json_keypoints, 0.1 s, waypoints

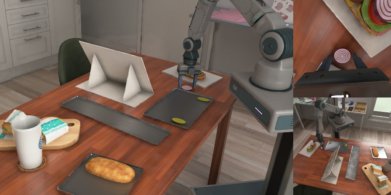R 253 -409 18, 1 0 -100, -100 2 -1, 67. Base. Camera 800 1058 717, -20 -87 -45, -98 20 5
{"arm": {"points": [252.2, -408.8, 137.5, 296.2, -409.5, 17.8, 209.4, -407.9, 17.3]}, "base": [0.0, 0.0, 0.000]}

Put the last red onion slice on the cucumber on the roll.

{"arm": {"points": [251.2, -408.7, 134.4, 295.2, -409.6, 14.6, 208.4, -408.1, 14.2]}}
